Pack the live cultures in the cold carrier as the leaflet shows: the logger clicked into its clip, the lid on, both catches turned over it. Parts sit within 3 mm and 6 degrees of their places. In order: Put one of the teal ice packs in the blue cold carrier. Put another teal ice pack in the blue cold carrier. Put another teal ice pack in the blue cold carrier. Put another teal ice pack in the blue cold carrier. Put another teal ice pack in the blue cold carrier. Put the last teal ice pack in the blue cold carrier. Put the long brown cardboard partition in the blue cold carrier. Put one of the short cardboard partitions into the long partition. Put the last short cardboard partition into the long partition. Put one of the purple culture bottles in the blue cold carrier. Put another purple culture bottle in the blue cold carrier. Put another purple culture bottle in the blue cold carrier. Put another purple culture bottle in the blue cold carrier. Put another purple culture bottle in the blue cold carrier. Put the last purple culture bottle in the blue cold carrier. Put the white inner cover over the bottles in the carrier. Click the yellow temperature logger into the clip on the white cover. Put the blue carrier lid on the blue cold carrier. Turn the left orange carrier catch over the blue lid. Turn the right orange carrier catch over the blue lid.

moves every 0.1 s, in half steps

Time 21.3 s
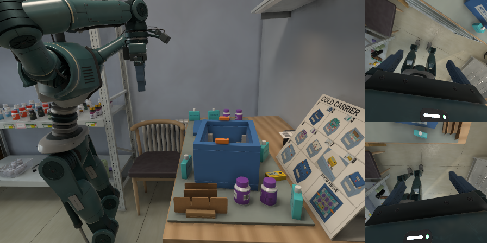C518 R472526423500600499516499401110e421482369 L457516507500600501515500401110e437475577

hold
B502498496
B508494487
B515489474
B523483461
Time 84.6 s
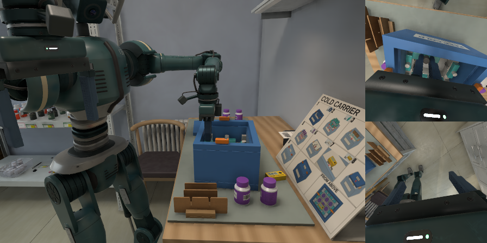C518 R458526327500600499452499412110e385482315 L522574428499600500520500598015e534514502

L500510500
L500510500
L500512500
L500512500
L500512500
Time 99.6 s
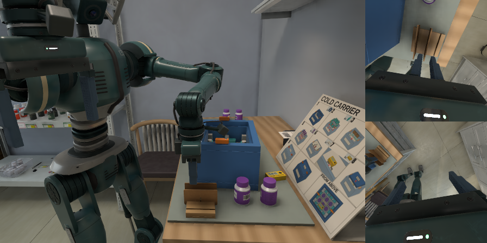C518 R458526327500600499452499412110e385482316 L508587385500600500491500400020e529523457

hold
hold
L500510500
L501524502
L503540500
L503546500
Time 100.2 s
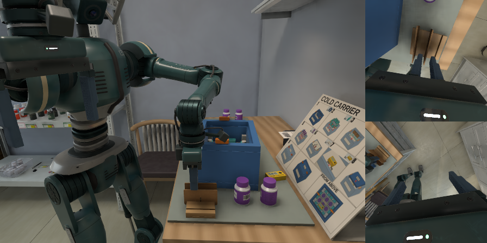C518 R458526327500600499452499412110e385482316 L508591385500600500491500400020e528526457

L501542502
L500530500500500500480
L500516500
hold
hold
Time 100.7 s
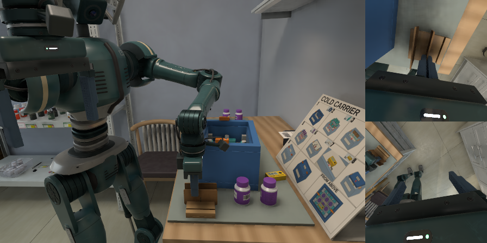C518 R458526327500600499452499412110e385482316 L508598385500600500491500400002e528529456

L500496500
L500480500
L500460500
L500436500
L500416500
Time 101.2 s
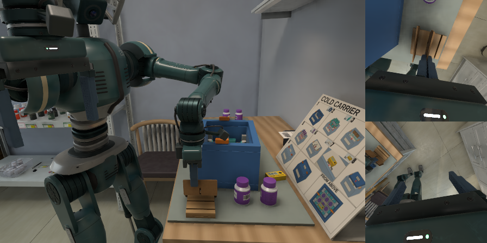C518 R458526327500600499452499412110e385482316 L508588385501600500491500400002e529525457

L500398500
L500384500501500502500
L502386506
L506394513
L519416533500502500500
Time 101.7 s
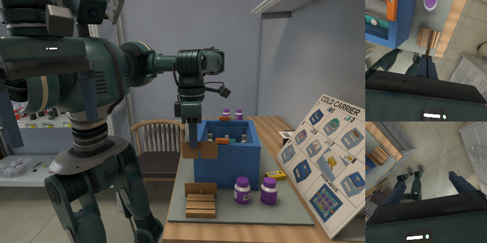C518 R458526327500600499452499412110e385482316 L509559387500600500491500400002e531511458

L534438558500504500500
L548464582500506500500
L558482600501508502500
L561492607501510502500
L561500607501510502500
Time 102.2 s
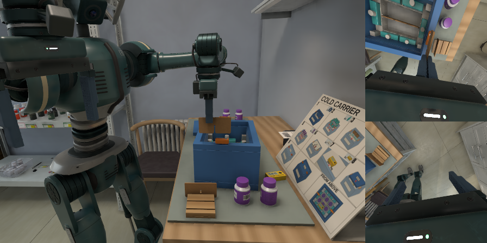C518 R458526327500600500452500412110e385482316 L523552411500600500484500401002e536507482

L558514600502508499500
L551530588502506499500e492512594
L537554565e490516570
L524574542
L512588521
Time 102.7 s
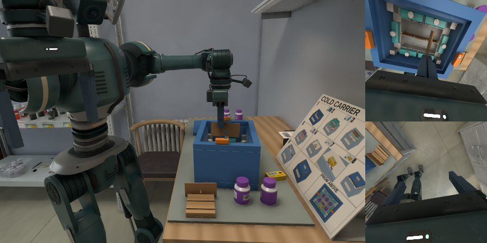C518 R458526327500600499452499412110e385482316 L533565429500600500481500402002e534512504

L505588506
L500570500
L499542498
L500520500
L500510500
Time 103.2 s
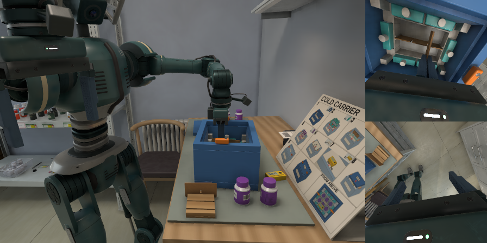C518 R458526327500600499452499412110e385482316 L534578430500600500481500402002e533519504

L500506500
hold
hold
hold
L502502499500502500500
L505506496500502497500
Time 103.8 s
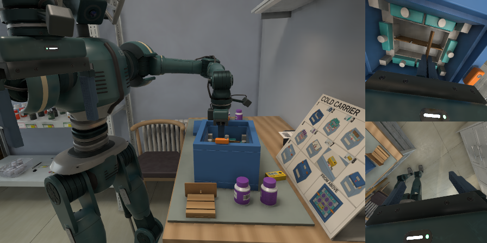C518 R458526327500600499452499412110e385482316 L534579429500600500480500402002e533519504

L505508496
L502510499
L500512500
L500512500
L500512500
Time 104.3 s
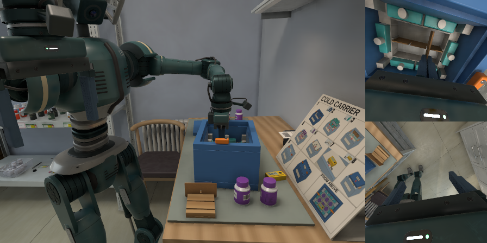C518 R458526327500600499452499412110e385482316 L534582429501600500480501402002e533520504

L500512500
L500512500
L500512500
L500512500
L500510500
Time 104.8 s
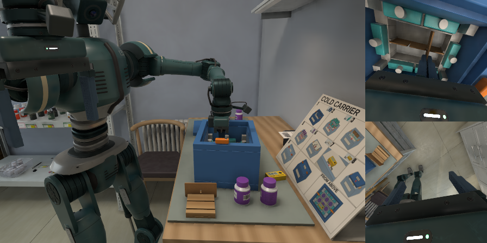C518 R458526327500600499452499412110e385482316 L534585429501600500480501402002e533522503

L500510500
L500512500
L500512500
L500512500
L500512500
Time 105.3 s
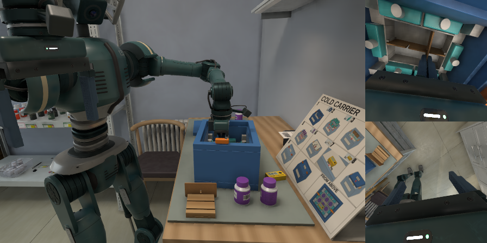C518 R458526327500600499452499412110e385482316 L534588429501600500480501402002e533523503

L500512500
L500512500
L500512500
L500510500
L500510500
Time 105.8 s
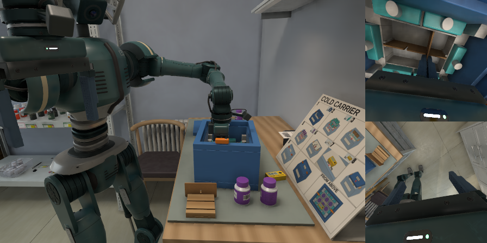C518 R458526327500600499452499412110e385482316 L534591429501600500480500402002e533524503

L500512500
L500512500
L500512500
hold
L500500500501500502500
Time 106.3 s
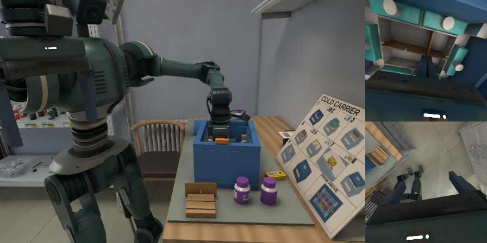C518 R458526327500600499452499412110e385482316 L534592429503600500480501402002e532525503

hold
L500500500500500503500
hold
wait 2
L500502503
L500506503501500502500
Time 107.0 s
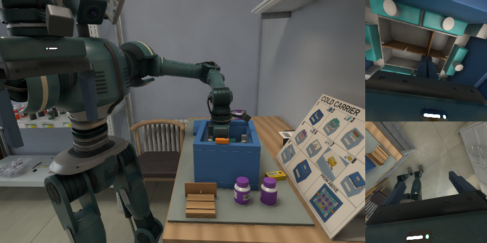C518 R458526327500600499452499412110e385482316 L534592429502600500480500402002e532525503

L500512503
L498514501503498503500
L498514504
hold
L503500500501500502500
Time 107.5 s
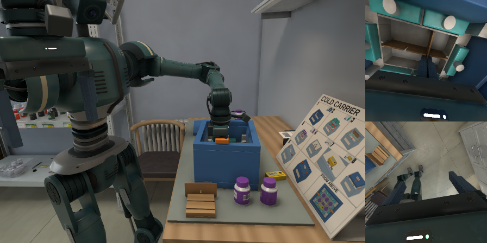C518 R458526327500600499452499412110e385482316 L534593429502600500480501402002e532525503

hold
L502500499
hold
hold
hold
L498500501498500501511
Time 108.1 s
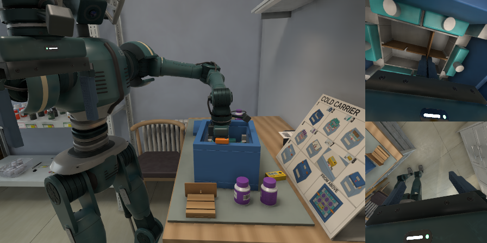C518 R458526327500600499452499412110e385482316 L534593429502600501480501402002e532525503

hold
hold
hold
hold
hold
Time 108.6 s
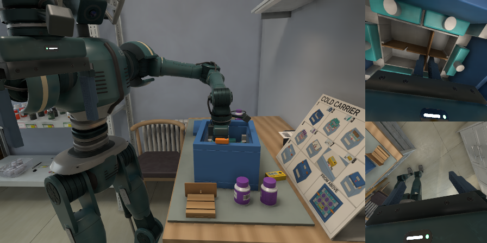C518 R458526327500600499452499412110e385482316 L534593429501600500480500402013e532525503

hold
hold
L500492500
L500476500
L502450499
L502424499
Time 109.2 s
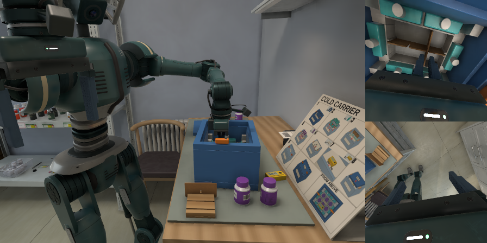C518 R458526327500600499452499412110e385482316 L534585429501600500480500402013e533523504

L496406495
L491402489
L481414474499498496507
L466434452498498488500
L452462431498494481500
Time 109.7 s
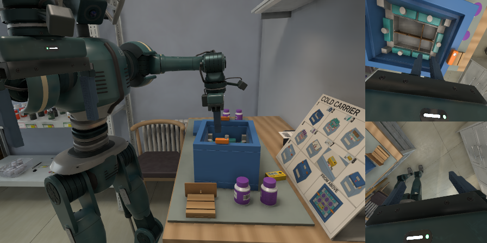C518 R458526327500600499452499412110e385482316 L529564422507600499482500402020e535514499

L439484413495492475500
L432502403496490473500
L432512403494490471500
L441528414495492475500
L453548433496496483500
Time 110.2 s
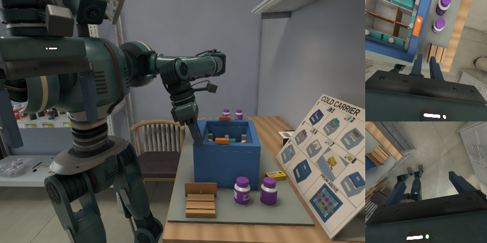C518 R458526327500600499452499412110e385482316 L512567398531595497490500401020e534513468

L467570457498498491500
L485584479499498496500
L495576494
L499554498
L500530500
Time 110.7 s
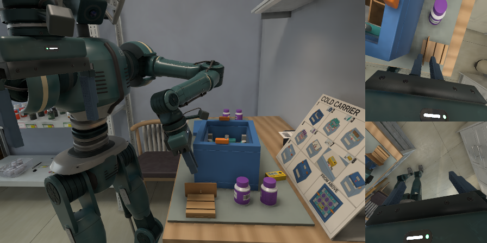C518 R458526327500600499452499412110e385482316 L509584394533594497491500400020e530522459

L501516502
hold
L500504500
hold
hold
hold
